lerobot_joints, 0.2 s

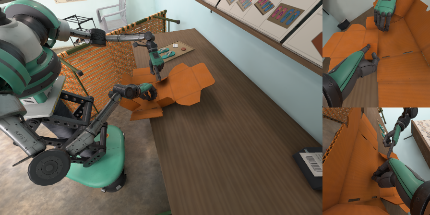R joints 35 42 -47 114 40 -49 -19, 503 -59 818, 41 -2 -91, 39 91 16, 0, tips 12 48 121, 21 45 123, 3 50 125, -12 51 122, -28 53 109. L joints 58 33 -46 69 87 -76 -51, 563 149 820, -13 -5 -99, -30 95 -1, 0, tips 39 -84 86, 29 -147 92, 5 -40 64, -10 -37 59, -21 -38 54. Torso joints 232. Base. Camera 476 -617 1369, 10 66 -75, 98 -20 -4
{"right_j1.pos": 35.5, "right_j2.pos": 41.5, "right_j3.pos": -47.5, "right_j4.pos": 113.7, "right_j5.pos": 40.1, "right_j6.pos": -48.9, "right_j7.pos": -18.7, "right_grip.pos": 0, "right_thumb_x.pos": 11.9, "right_thumb_y.pos": 48.4, "right_thumb_z.pos": 121.2, "right_index_x.pos": 20.6, "right_index_y.pos": 44.7, "right_index_z.pos": 123.1, "right_middle_x.pos": 2.6, "right_middle_y.pos": 49.6, "right_middle_z.pos": 124.5, "right_ring_x.pos": -12.4, "right_ring_y.pos": 51.0, "right_ring_z.pos": 121.8, "right_little_x.pos": -27.7, "right_little_y.pos": 53.0, "right_little_z.pos": 109.0, "left_j1.pos": 58.0, "left_j2.pos": 33.1, "left_j3.pos": -45.7, "left_j4.pos": 69.5, "left_j5.pos": 86.9, "left_j6.pos": -76.2, "left_j7.pos": -50.9, "left_grip.pos": 0, "left_thumb_x.pos": 39.2, "left_thumb_y.pos": -83.7, "left_thumb_z.pos": 85.5, "left_index_x.pos": 29.0, "left_index_y.pos": -147.5, "left_index_z.pos": 91.8, "left_middle_x.pos": 5.2, "left_middle_y.pos": -40.2, "left_middle_z.pos": 64.1, "left_ring_x.pos": -10.0, "left_ring_y.pos": -37.4, "left_ring_z.pos": 58.9, "left_little_x.pos": -21.3, "left_little_y.pos": -38.0, "left_little_z.pos": 54.4, "t1.pos": 232.2, "forward.pos": 0.0, "left.pos": 0.0, "turn_left.pos": 0.0}

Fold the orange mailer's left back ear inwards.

{"right_j1.pos": 35.1, "right_j2.pos": 41.2, "right_j3.pos": -48.1, "right_j4.pos": 112.2, "right_j5.pos": 40.0, "right_j6.pos": -48.2, "right_j7.pos": -19.3, "right_grip.pos": 0, "right_thumb_x.pos": 20.6, "right_thumb_y.pos": 78.5, "right_thumb_z.pos": 101.6, "right_index_x.pos": 19.2, "right_index_y.pos": 28.6, "right_index_z.pos": 113.5, "right_middle_x.pos": 4.9, "right_middle_y.pos": 39.5, "right_middle_z.pos": 118.9, "right_ring_x.pos": -12.5, "right_ring_y.pos": 51.3, "right_ring_z.pos": 121.7, "right_little_x.pos": -27.0, "right_little_y.pos": 53.3, "right_little_z.pos": 109.5, "left_j1.pos": 59.3, "left_j2.pos": 32.8, "left_j3.pos": -48.5, "left_j4.pos": 72.0, "left_j5.pos": 80.9, "left_j6.pos": -74.3, "left_j7.pos": -48.2, "left_grip.pos": 0, "left_thumb_x.pos": 39.7, "left_thumb_y.pos": -83.7, "left_thumb_z.pos": 85.9, "left_index_x.pos": 17.0, "left_index_y.pos": -151.5, "left_index_z.pos": 83.8, "left_middle_x.pos": 5.2, "left_middle_y.pos": -40.3, "left_middle_z.pos": 64.1, "left_ring_x.pos": -10.2, "left_ring_y.pos": -37.4, "left_ring_z.pos": 59.0, "left_little_x.pos": -20.6, "left_little_y.pos": -37.6, "left_little_z.pos": 54.9, "t1.pos": 231.6, "forward.pos": 0.0, "left.pos": 0.0, "turn_left.pos": 0.0}
